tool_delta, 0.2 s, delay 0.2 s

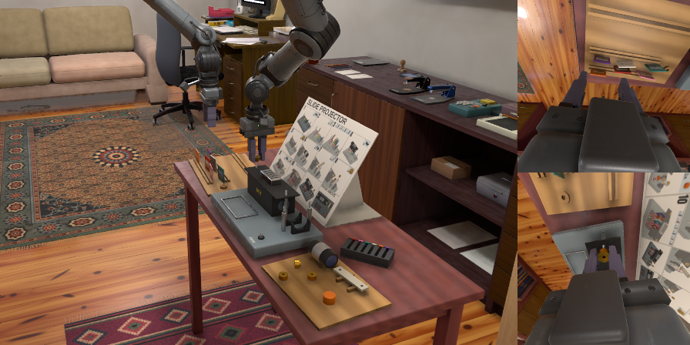R -1 575 1487, 0 100 0, 92 0 39, 21. L -168 547 1760, 0 100 0, 29 0 -96, 59. Base. Camera 718, 0 39 92, 100 -1 0

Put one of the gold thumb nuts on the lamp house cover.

R501500519500500500480 L500500500 B500500500
